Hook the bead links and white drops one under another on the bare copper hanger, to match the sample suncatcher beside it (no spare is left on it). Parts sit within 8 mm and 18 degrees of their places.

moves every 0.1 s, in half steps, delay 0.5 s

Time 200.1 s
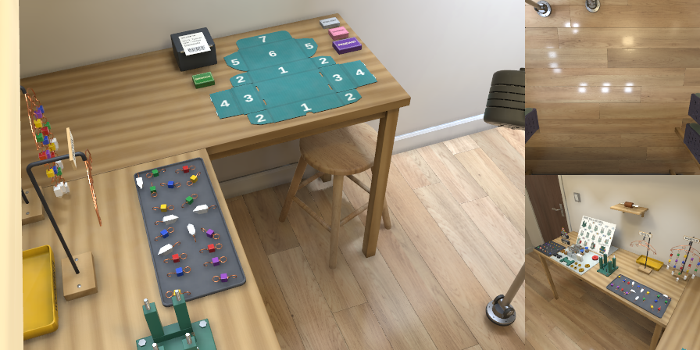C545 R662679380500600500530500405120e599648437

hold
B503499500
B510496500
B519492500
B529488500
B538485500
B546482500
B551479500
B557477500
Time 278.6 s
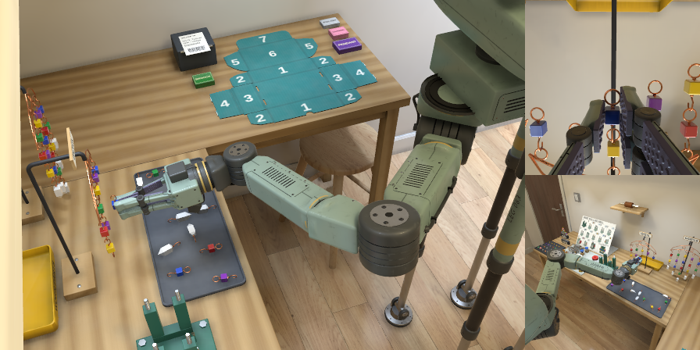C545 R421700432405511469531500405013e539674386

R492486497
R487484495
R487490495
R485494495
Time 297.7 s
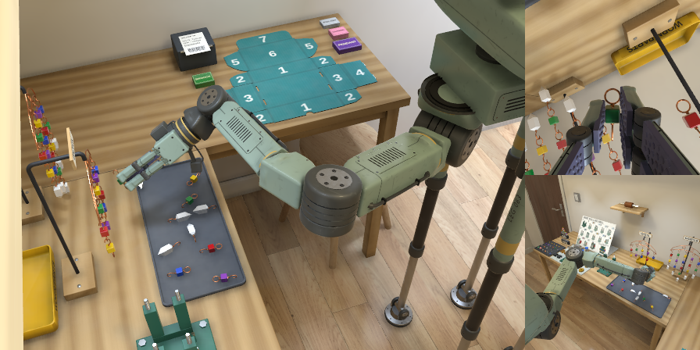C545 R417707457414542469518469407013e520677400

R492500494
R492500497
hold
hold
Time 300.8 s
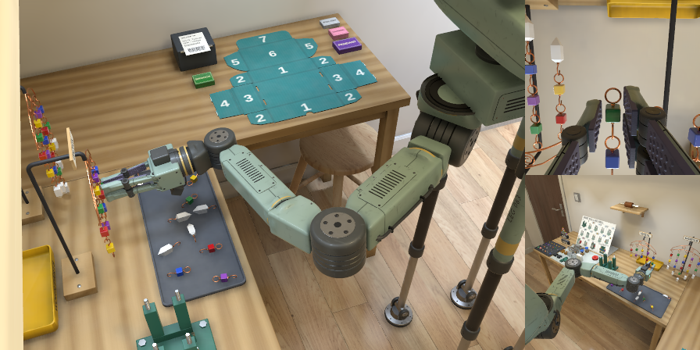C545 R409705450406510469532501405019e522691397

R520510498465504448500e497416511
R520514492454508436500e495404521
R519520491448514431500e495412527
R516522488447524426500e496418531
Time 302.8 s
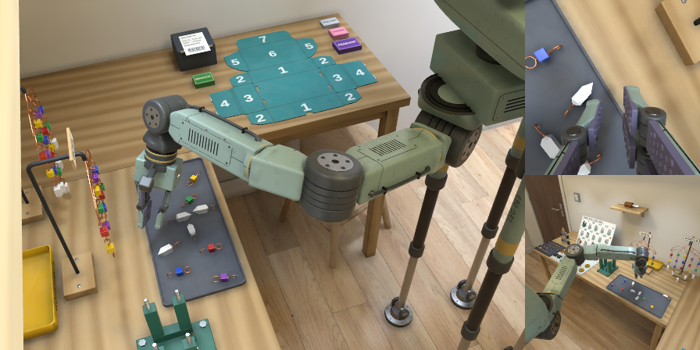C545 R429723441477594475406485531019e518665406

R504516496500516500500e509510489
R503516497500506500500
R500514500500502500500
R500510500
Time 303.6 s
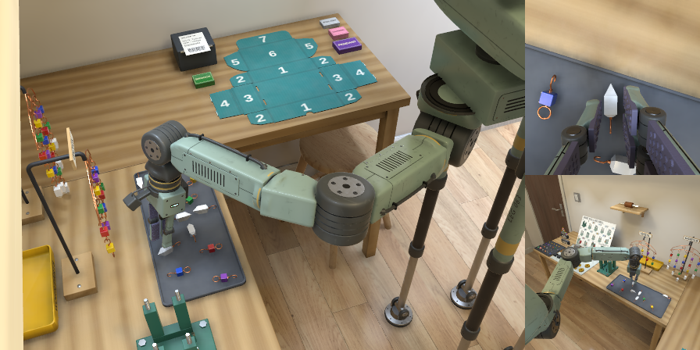C545 R434732437483598488443500582019e522671399

R501506499
R501512499
R500520497
R500522497
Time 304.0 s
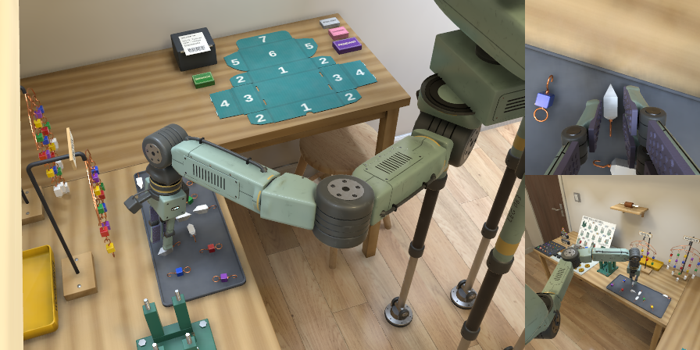C545 R434734437483598488443500582019e522672399

R501520499
R500514500
hold
hold
R500500500
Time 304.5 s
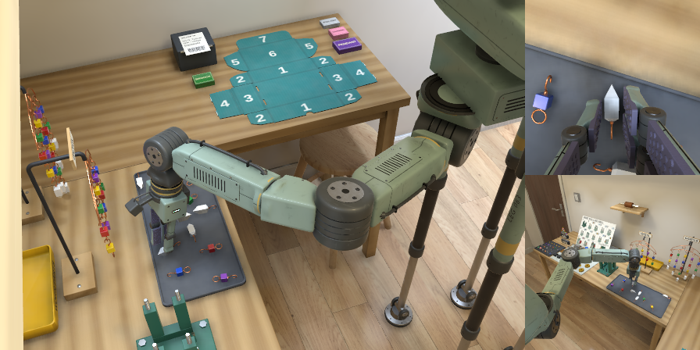C545 R434737437483598488443500582019e522674399

hold
R500500500500500500491
hold
hold
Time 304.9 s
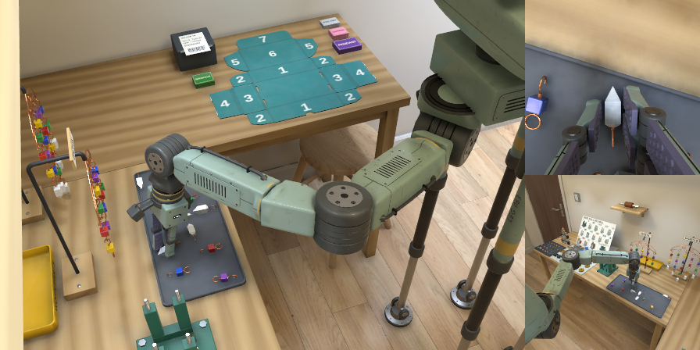C545 R434739437483598488443500582019e522675398

hold
R500500500500500500495
hold
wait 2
R500496500
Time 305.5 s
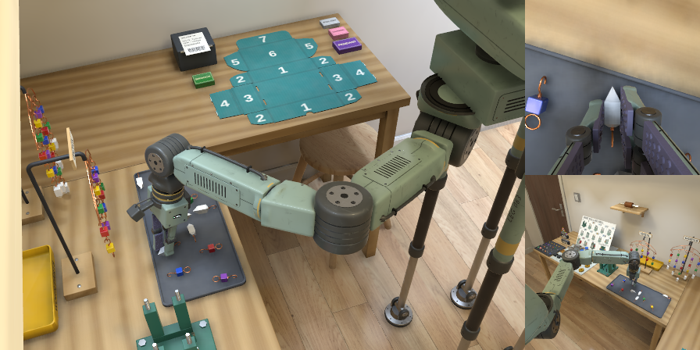C545 R434739437483598488443500582014e522675398

R500488500
R500480500
R499476499500498500500e503478503
R499476496500492500500e501478504
R497478494500482500500
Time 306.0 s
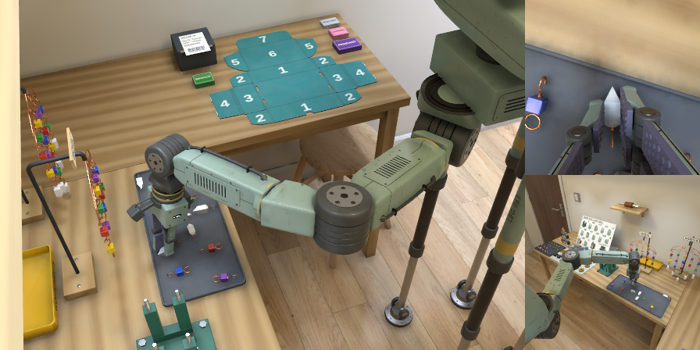C545 R434739437483598488443500582013e522675398

R495480491500472500500
R493482487499458501500
R493482484498444504500
R495484480498434510500e493482513
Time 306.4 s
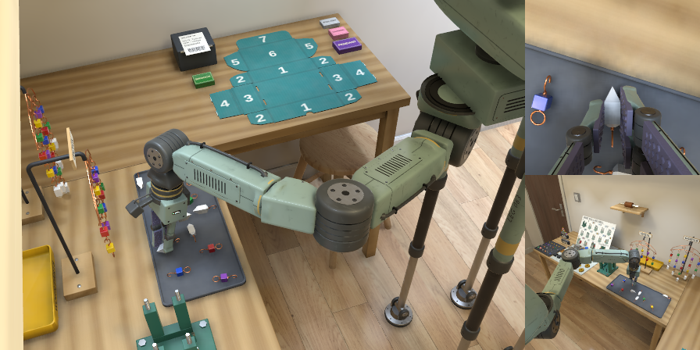C545 R434735436483598488442500581013e523672399

R492484477500426517500e498482507
R492482477499420528500e511478498
R495482477500420541500
R496484479504422551500
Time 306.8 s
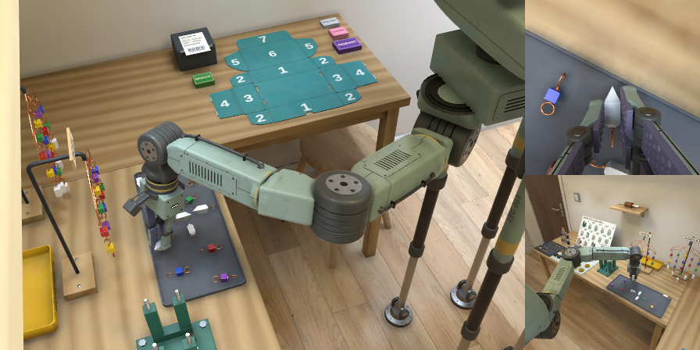C545 R433731434486598484423499564013e521670401

R495484477510422557500
R496484476518424560500e542496466
R496484476524428563500
R496484476532432566500
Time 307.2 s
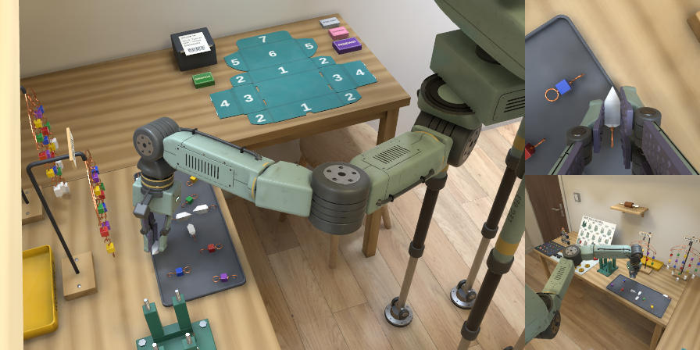C545 R431727430482595474402485513013e523665401

R495486477538438569500
R496486476542444571500
R496486476546450572500
R496488476552458572500e559594458
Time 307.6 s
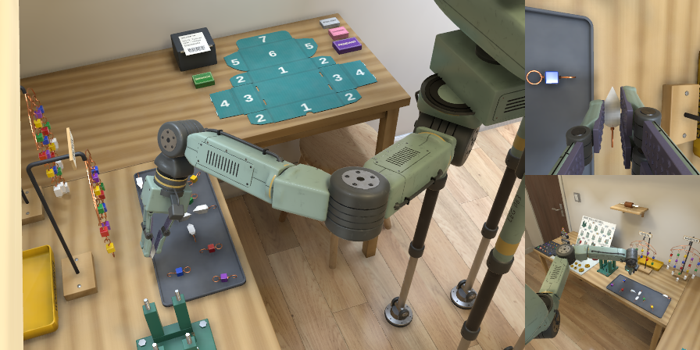C545 R431724425463587466419452466013e529665396

R495488474552466572500
R495490477549476569500
R493490481543484566500
R492494483535490555500e548620504
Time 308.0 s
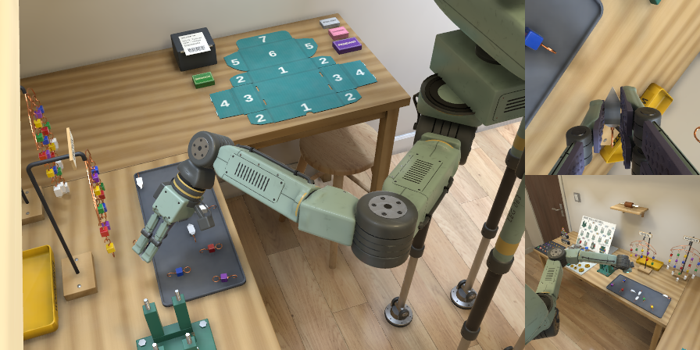C545 R430721420439570464475439425013e539673387

R492498486524496540500e532586514
R492502491513498526500
R492504494507500513500
R492502497
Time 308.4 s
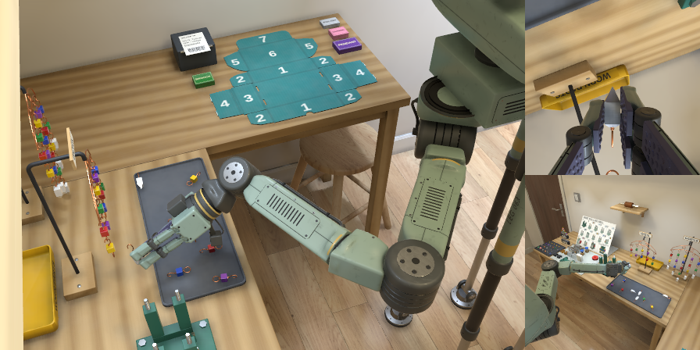C545 R429718415417545467521471407013e551696380

R493500496
R494500500500500500500
R497500500
hold
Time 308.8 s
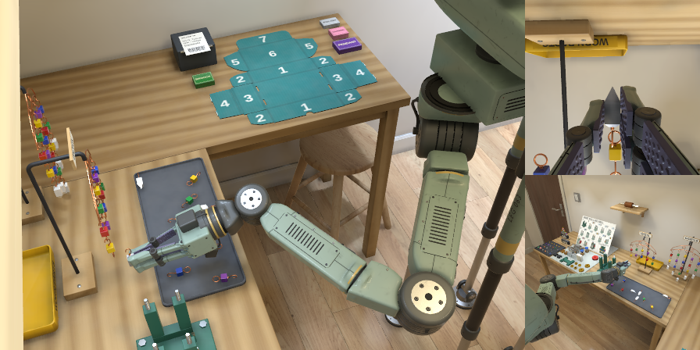C545 R428717412408523469531498405013e559716381

hold
hold
R496496498
R492492497
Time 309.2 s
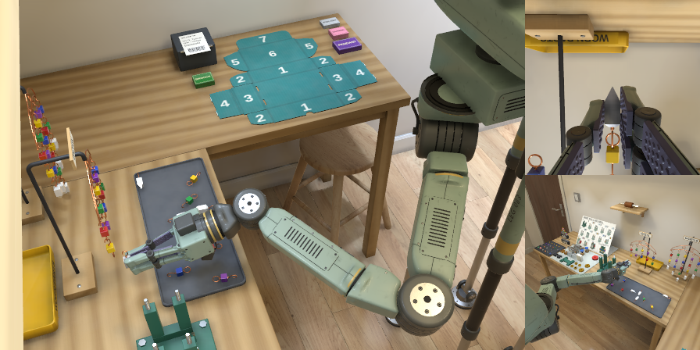C545 R426717411407521470531500405013e559717382

R489492497
R486494494499498501500
R486496494
R487500495
R489502497
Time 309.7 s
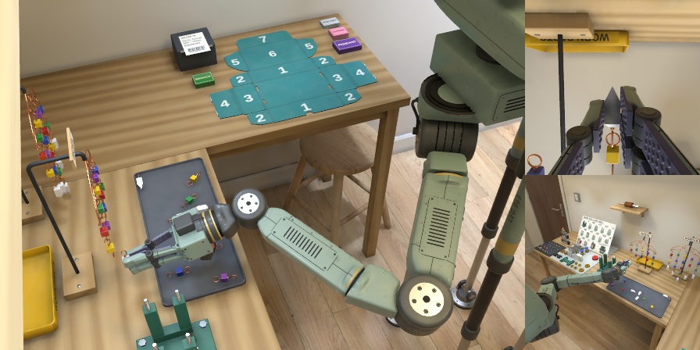C545 R425716411407521470531500405013e558717382

R493506498
R496510498
R499512499e501498499
Re501498499
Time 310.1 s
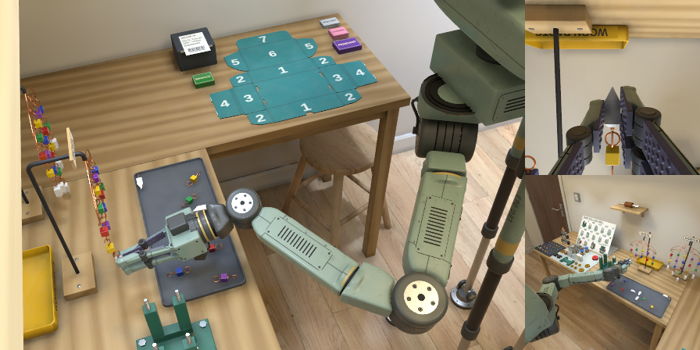C545 R423715410407521469531499405013e556717383

hold
hold
R500500500500500500510
R500500500500500500506
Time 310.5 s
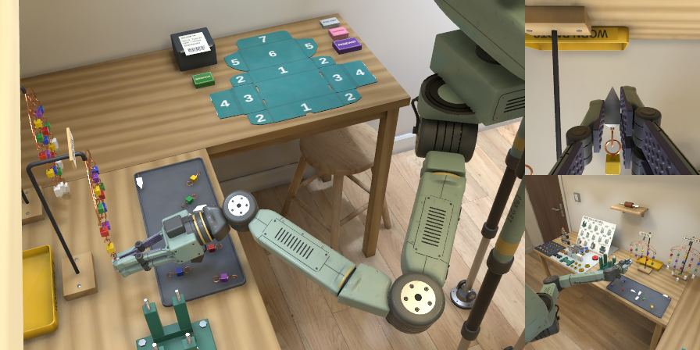C545 R421717410407520469532499405013e555717383

hold
hold
hold
R501500501
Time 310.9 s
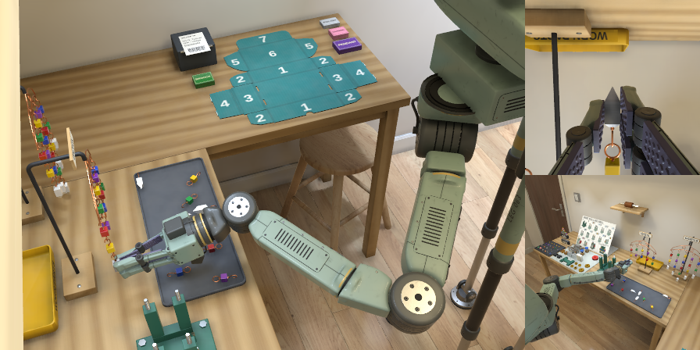C545 R421717410407520469532499405014e555717383

R508500503
R520500506501500499500
R528502509505500490500
R531504512508500476500e503458486
R536508515514500459500e489422483
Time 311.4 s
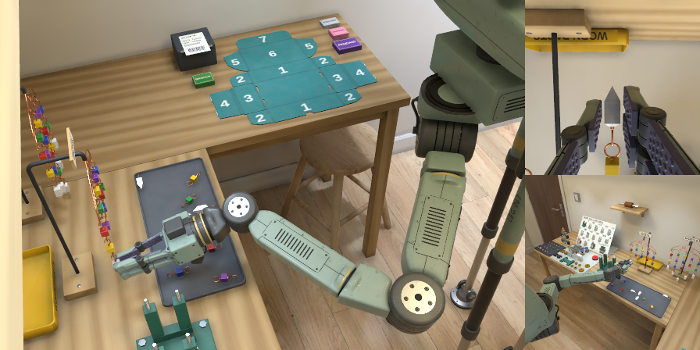C545 R421717410407520469532499405019e555717383

R539514518519500441500
R538518522522500427500
R533520524523500423500
R529520522523500423500e430428525
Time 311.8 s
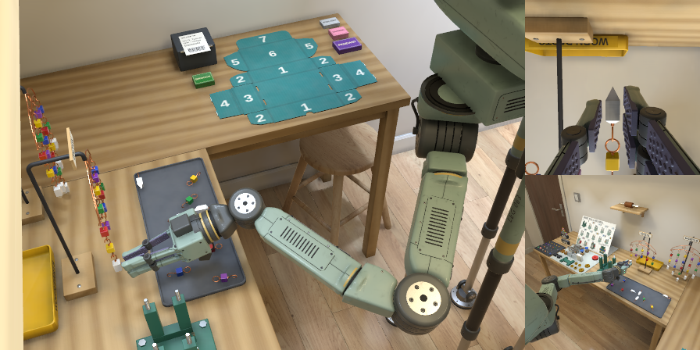C545 R426718412409529470531500405019e557714381

R526522519525500422500
R525522521526500423500
R525524521526502423500
R522526518522502433500e419482557
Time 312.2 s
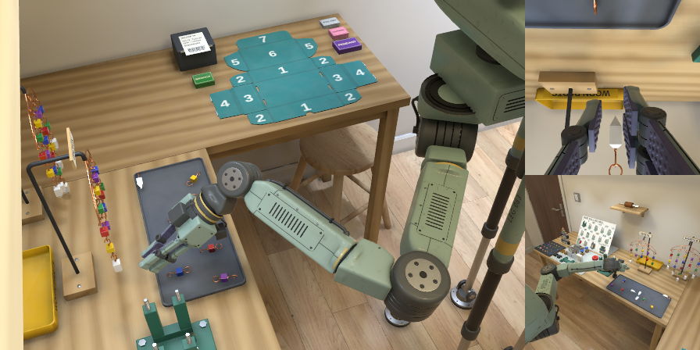C545 R434721415429566476532500405019e552699380

R519528515516502450500e439484546
R514526509509500469500e468488527
R507522504503500486500e487490512
R503516503e497494503
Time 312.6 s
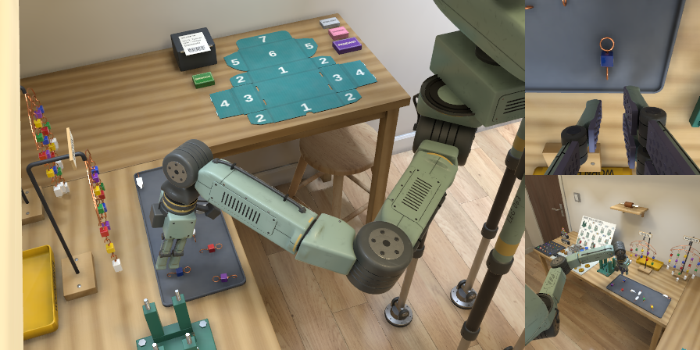C545 R439726419477597492531500405019e536688387

R501510501
R500506500
hold
hold
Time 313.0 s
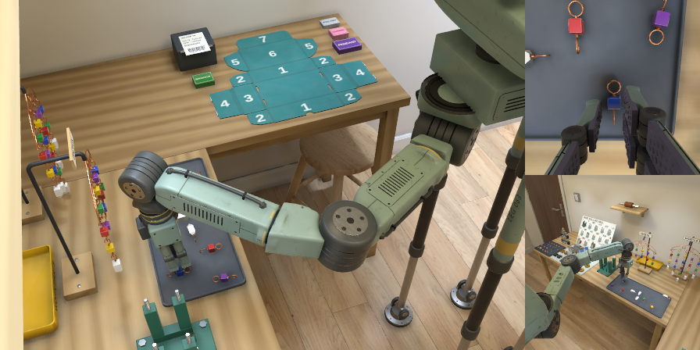C545 R443731422509600503530500405019e524685396

hold
R501506499
R500512497500498500500
R500518497
